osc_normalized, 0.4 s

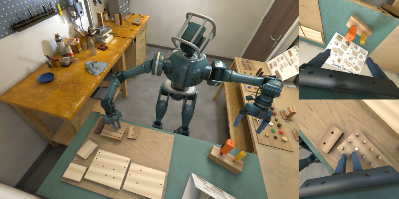R 484 -405 63, 23 34 -91, 83 -56 0, 18. L 497 319 355, 44 -13 -89, 3 99 -13, 110. Base. Camera 990 -122 978, -67 -10 -74, -20 98 5

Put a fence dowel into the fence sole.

[0.000, 0.000, 0.000, 0.000, 0.000, 0.000, 1.00, 0.000, 0.000, 0.000, 0.000, 0.000, 0.000, -1.00, 0.000, 0.000, 0.000]
